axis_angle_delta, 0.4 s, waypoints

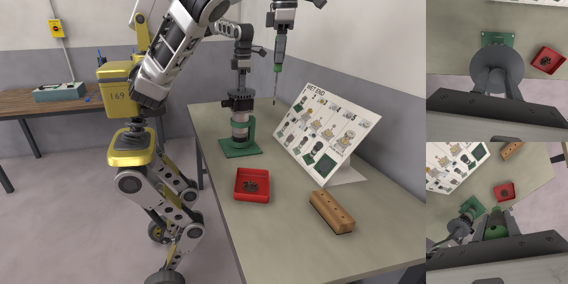R 422 -218 448, 0 0 -100, -37 -93 1, 32. L 394 46 286, 0 0 -100, -14 -99 0, 34. Base. Camera 118 -868 565, 14 86 -49, 98 -17 -2

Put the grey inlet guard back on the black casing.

right position: 0.0 0.0 0.0; gripper: 2.3
left position: 0.0 0.0 -1.1; rotation: -0.94 -0.25 -0.22 0.1; gripper: 0.0
base: 0.0 0.0 0.0
